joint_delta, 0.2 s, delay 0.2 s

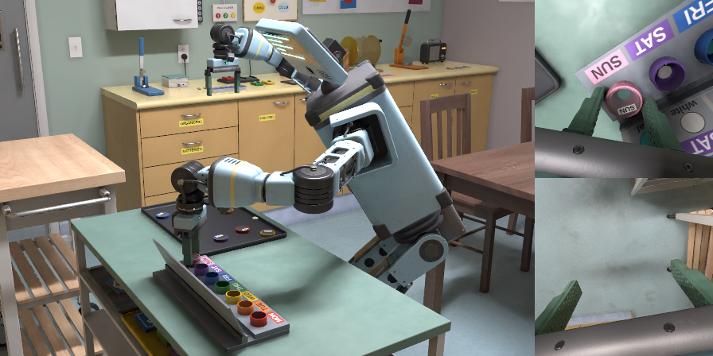R joints 156 49 -97 82 -70 111 -95, 524 -342 335, 1 0 -100, 76 65 1, 110. L joints 102 72 -70 91 84 -91 7, 502 499 49, 0 0 -100, 17 98 0, 48. Torso joints 336. Base. Camera 223 1935 702, 6 -95 -29, -100 -6 0

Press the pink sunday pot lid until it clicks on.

L509501507502503485500500
